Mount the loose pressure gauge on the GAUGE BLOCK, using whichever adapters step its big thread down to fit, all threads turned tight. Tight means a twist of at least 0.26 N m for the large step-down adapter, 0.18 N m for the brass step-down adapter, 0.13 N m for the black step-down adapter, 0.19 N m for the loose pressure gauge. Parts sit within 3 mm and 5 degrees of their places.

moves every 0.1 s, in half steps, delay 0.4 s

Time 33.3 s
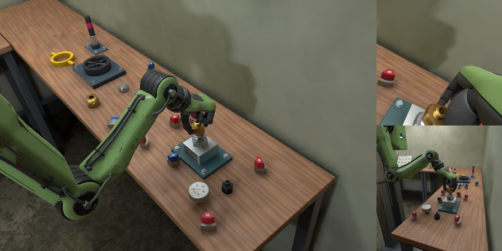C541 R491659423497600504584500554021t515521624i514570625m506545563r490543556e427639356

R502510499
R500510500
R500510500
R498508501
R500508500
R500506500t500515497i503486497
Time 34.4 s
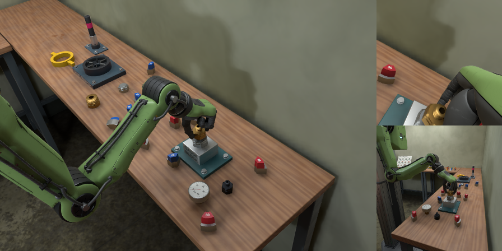C541 R491663423497600504584500554021t515521624i515570625m506545563r490543556e426639355

R521500552499488498500t502504500i499507501
R529500550501492497500t503509500i500506500
R538500537t499509500i500508500m500499502r500499502
R546502513498500496500t495500499i500515500m500499506r500499505
R545502487496502496500m500498507r500499506
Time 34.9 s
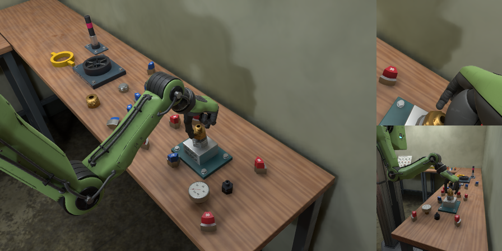C541 R493663428498600501580501560037t513505625i515570625m506545563r490543556e429637362

R539500461493504495500t493493499m500499507r500499505
R524500446492504493500t492493500m500500505r500499505
R488502453496502496500t493491500r500499504
R455502471502500499500t496492500m500501502
R445500498504498503500t501500500
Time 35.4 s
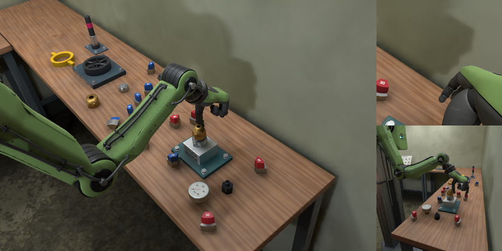C541 R503663433500600500580500560039t519511624i515586625m506543570r490542561e436634365

R455502518504496504500t504502500
R473502536505496506500t505503500
R491502545505496506500t507504500
R513500545t508507501
R533500535t506510501
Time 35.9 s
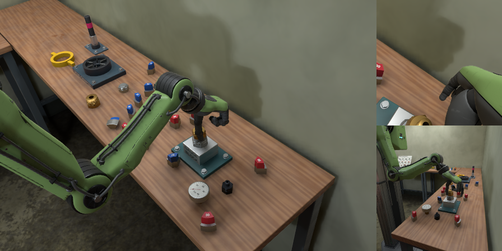C541 R498663425502600499580499560048t510503624i515587625m506544574r490540566e431637359

R546500513498502496500t501511501
R548500490496502496500t498510500
R541500462492504493500t494507500
R528502444492504493500t492502500
R491502451t491497500
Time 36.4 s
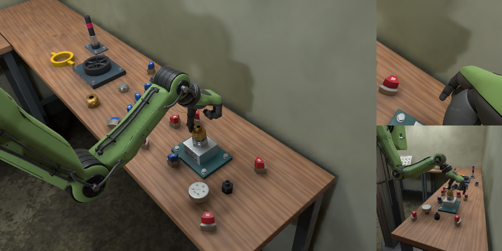C541 R496664434498600501579501562050t520501624i515587625m506544574r490540566e431636366

R457502472500500500500t493494500
R446500500504496503500t497494500
R454502520504496504500t500492500
R471500537507496505500t506493500
R491500545504498504500t510498501
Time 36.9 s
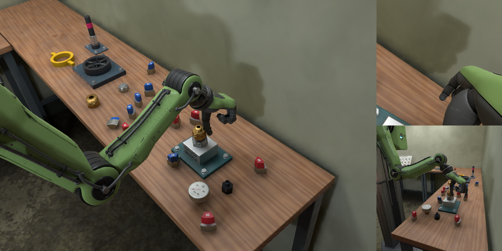C541 R503664425502600497581500559038t515513624i515587625m506544574r490540566e433636359

R513500545504498503500t510503501
R534500537t508507501
R546500515499502498500t503510501
R550500489496504496500t499511501
R543500461494504492500t495510500
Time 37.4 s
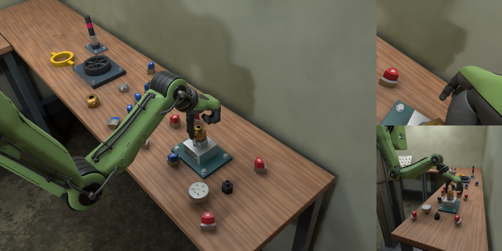C541 R494664431498600501579501562053t514498624i515587625m506544574r490540566e430637364

R531502445492504493500
R491504451t490497500
R456502470500498500500t491493500
R444502499504496503500t493492500
R452502519504496504500t498491500
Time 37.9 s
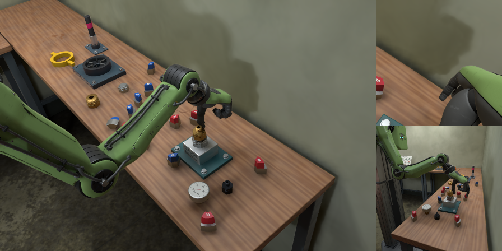C541 R503664432501600499580500560038t525513624i515587625m506544574r490540566e435634365

R471502537505496506500t503492500
R486500545507496505500t508496501
R490500543506496504500t510501501
R487500533504498504500t509506501
R490500516t505506500
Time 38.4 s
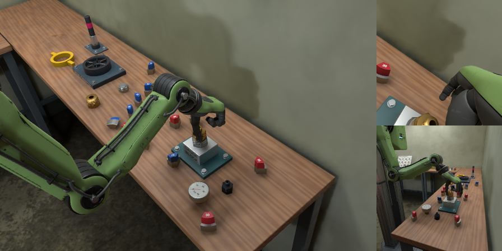C541 R496664426501600499579500561044t506506623i515587625m506544574r490540566e430638359

Rt500504500
R498498501502500499500
hold
hold
R483500484497498499500t499505500i500496500
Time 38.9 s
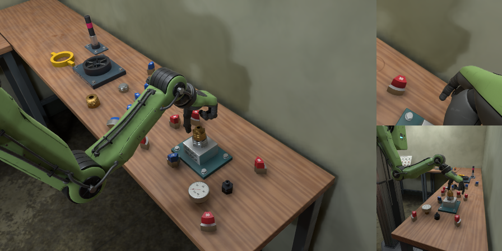C541 R492665434497600503578501563046t517505624i515587625m506544574r490540566e427637365

R464500464496494497500t500505500i500495500
R454498451496494496500t500505500i500495500
R460496451496494496500t500501500i500498500
R495498440489496492500t500506500i500494500m500500499r500500499
R538502437484498486500t500501500i500498500m500499500r500500501
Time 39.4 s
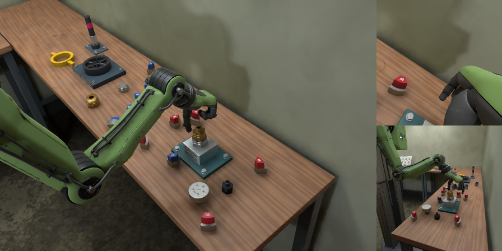C541 R490665432497600502577501564041t515509624i515585625m506544574r490540566e424639362

R570504474485494487500t500505500i499490500m500500499r500500499
R573504522490492494500t501509499i500481499m500500497r500500497
R529498564497484499500t501514499i501484498m500500497r500500497
R471498572503480501500t500496500i500505500m500500502r500500502
R429496533504480500500i499510501m500500503
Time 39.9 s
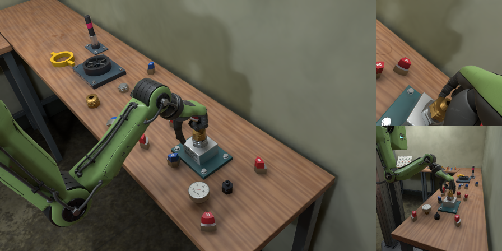C541 R487664420505600496574499567037t515514624i516589625m506544574r490540565e422640353

R422496483500486496500t514502501
R470502439491492491500t507504500
R527502429487498487500t501501500
R570502470488502490500
R576504523i499490500
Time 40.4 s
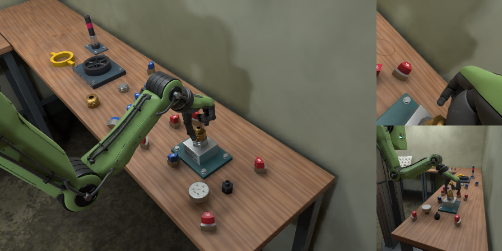C541 R489664428508600494565500576036t510509624i515577625m506544574r490540565e424639361

R530500565504496504500i499495500
R471498572508492507500i500499500
R428498526508492507500
R425496475505498502500t509511501
R472500434498504496500
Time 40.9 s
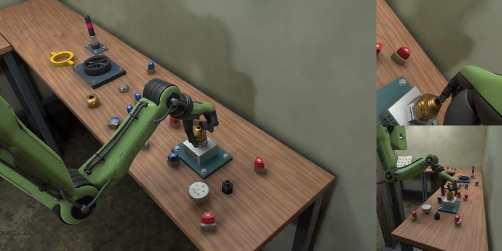C541 R497665423515598487562501579034t515513624i515580626m506544574r490540566e428638360

R529500428491510491500t501502500
R569502473
R575504525t499499500
R530500565504498504500i499494499
R476498570508492507500i500499500
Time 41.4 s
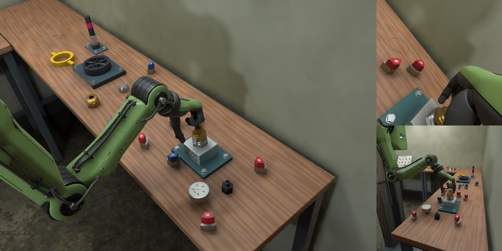C541 R485664422513599491559499580033t516514624i515580626m506544574r490540566e419641356

R460498522504496504500
R472494474502502499500t510509501
R486496467498504496500t516510502
hold
R502500495t502500500
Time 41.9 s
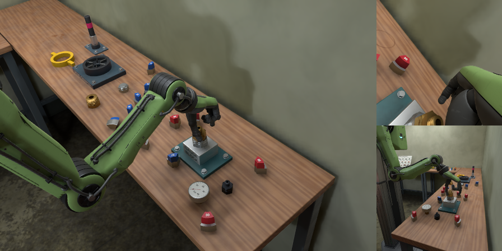C541 R494665428513599489560501580040t504506623i515579625m506544574r490540566e427638362

R503500496
R501500497500502500500t499503500i500496500
R499500498501506502500t499504500i500495500
R499500498503508505500t499504500i500495500
R502500499504510504500t500504500i500495500
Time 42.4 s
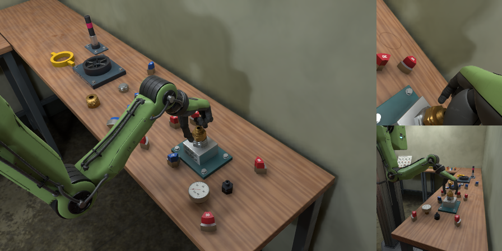C541 R490664424514598490560500580032t517515624i515580625m506544574r490540566e423640358

R502500499504510504500t500504500i500495500
R502500499504508504500t500504500i500495500
Rt500504500i500497500
R500500500501502502500t500504500i500500499
R500500500501502502500t500499500i500498500
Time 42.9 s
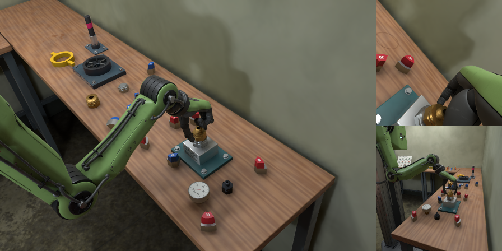C541 R490665423511599491564500577025t515519624i515574626m506544574r490540566e424639357

R500500500501502502500t500507499i501490498m500500499r500500499
R500498500503504501500t501515497i502482496m500500497r500500497
R501498497505512506500t502521494i503477493
R501498497509520509500m500500497r500500497
R501498497514528511500t501521494m500500497r500500497
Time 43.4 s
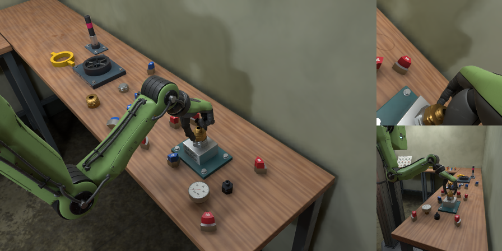C541 R490665423508599492568500574021t515522624i515572626m506544574r490540566e424639357

R501498497517530512500m500500497
R502498495517532512500t504518495i502480494m500500497r500500497
R502498495517532512500t506520495i502478494m500500497
R502500495519532511500m500500497r500501497
R501500493521532510500t509520495m500500497r500501497
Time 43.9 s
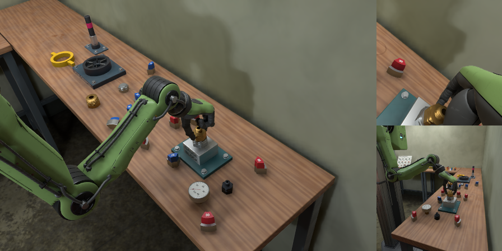C541 R490665423502600498577500564017t514525624i516569625m506544570r490541562e425639356

R500500491521530507500t511521494m500500497
R500500491521530507500
R500500491521526505500t514520495i501479493m500501498r500501499
R500500491515520504500
R501500493508512503500
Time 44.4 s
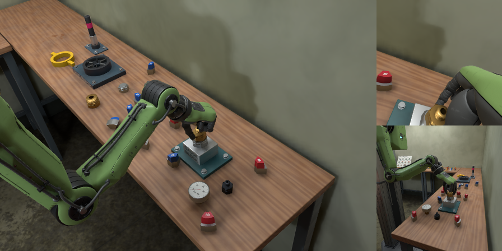C541 R490665424493599516591500540016t509525624i517568626m506544565r490541558e424640353

Rt515520495r500501500
hold
R502500495500502500500t516520495
Rt513515496i501484495
R500496496t505505500i500494499
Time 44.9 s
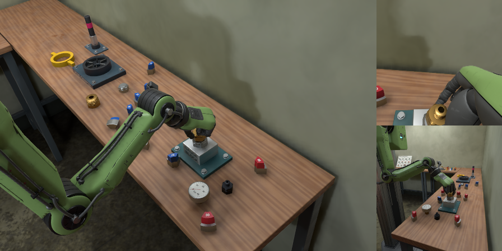C541 R490665423493595531597500523016t509526623i517568626m506545562r490543556e422641349

R502486495497500499500t500499500i500501500
R505456488495500498500t500498500i500502500
R513430476490502498500t500497500i500502500
R521440452487508497500t500495500i499504500m500500501r500499501
R533468430486514498500t503495500m500499506r500498504
R538490419486520498500t504497500i498502499m500500507r500497506
R540502418486522498500t504499500m500500506r500498506
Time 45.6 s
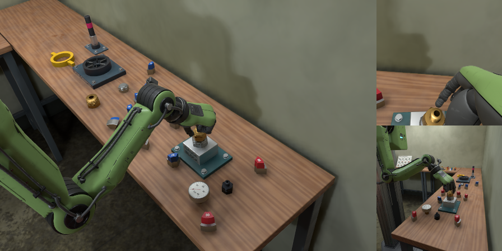C541 R491659422493595529597500523019t509524624i518571626m506545562r490543556e424640349

R538514419487522500500t503500501m500500506r500499505
R535528422485518501500i499500500m500499505r500500504
R531548436484510499500
R526564449487500500500t501500500
R515562468488492499500
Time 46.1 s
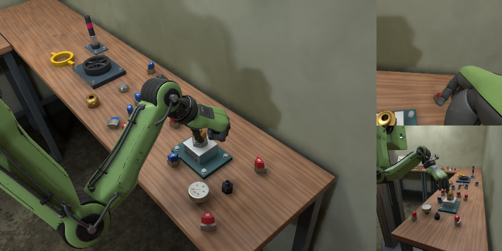C541 R500654403499598518600500508025t513519624i516574625m506544570r490540563e434637340

R506550486493488499500
R501528497496490500500
hold
R500500500
hold
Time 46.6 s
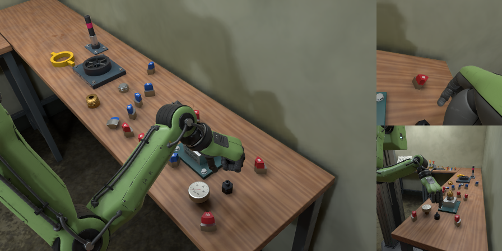C541 R507667390499600506600500505025t515519624i515574625m506543574r490540566e436635329

R500502500
R500520500500498500500
R503540501500494500500
R503556501500490500500
R501560502502490499500
R500548500502492499500
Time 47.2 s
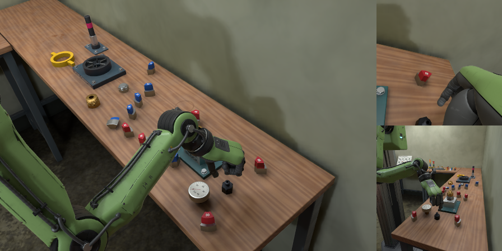C541 R507670390499600505600500508025t515519624i515574625m506543574r490540566e436635329

R499530498
R499514498500498500500
hold
hold
hold
